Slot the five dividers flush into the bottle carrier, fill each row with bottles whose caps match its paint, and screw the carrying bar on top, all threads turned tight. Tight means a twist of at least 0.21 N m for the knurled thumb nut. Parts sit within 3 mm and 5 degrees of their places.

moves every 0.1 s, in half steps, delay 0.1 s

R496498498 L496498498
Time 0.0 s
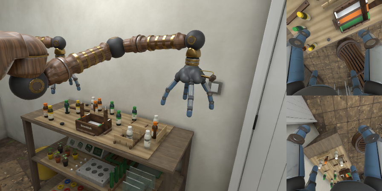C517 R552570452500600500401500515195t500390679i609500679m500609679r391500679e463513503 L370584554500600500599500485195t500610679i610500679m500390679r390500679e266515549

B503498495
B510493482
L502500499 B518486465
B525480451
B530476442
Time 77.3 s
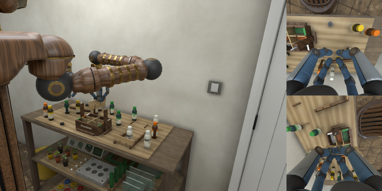C517 R433602550507600507400507496003t500490678i511499678m499512678r488502678e511537482 L367609588500600500405500469025t500522679i522500679m500478679r478500679e264549580

R497578497502474499500e504546498
R500560496503482501500e502538495
R503538497503490501500
Rt499520487i475504483m505473481r528491480
hold
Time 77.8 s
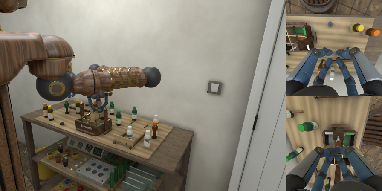C517 R430624552505599510404508472003t500490679i511500678m499512678r488502678e510547483 L367609588500600500405500469025t500522679i522500679m500478679r478500679e264549579

R501498497502500499500
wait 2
Rt499520487r528490480
hold
R502498495
Rt499520487m506473481r528489480
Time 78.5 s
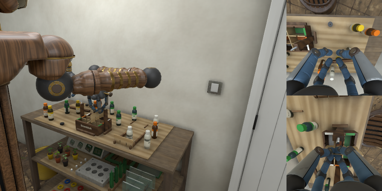C517 R431624552506599511405509471003t500490679i511500678m499512678r488502678e511547483 L367609588500600500405500469025t500522679i522500679m500478679r478500679e264549579

Rt499520487
R501498497t499520487
Rt499520487
R502500499t499520487
R504504505502502499500t499520487
R507508510504506498500t499520487i475505483
R505514507t499520487
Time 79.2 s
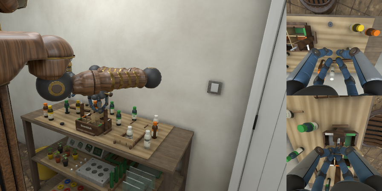C517 R431624552506599512404509472003t500490679i511500678m499512678r488502678e511547482 L367609588500600500405500469025t500522679i522500679m500478679r478500679e264549579

R503518501t499520486r528488480
R502518499t498520486
R501520497t498520487
R500522496499500498500t498520487
R501522497498500496500t498520487m507473482
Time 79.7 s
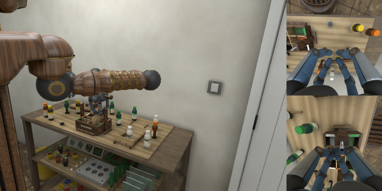C517 R432630553507599512404510474003t500490678i511500678m499512678r488502678e510550483 L367609588500600500405500469025t500522679i522500679m500478679r478500679e264549579

R499522498498500495500t498520487
R499522498498500495500t498520487
R499520498498500495500t498520487
R499518498498500495500t498520487
R498512496498500496500t498520487r528487481
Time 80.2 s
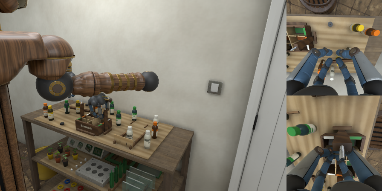C517 R432636553511599510404513474003t500489679i511500678m499512678r488501678e508553486 L367609588500600500405500469025t500522679i522500679m500478679r478500679e264549580

Rt498520487i475506483
R501502497t498521487m507474482r528487480
Rt498521487
R501498497t498521486
Rt498521486
Rt498521486
Rt498521486
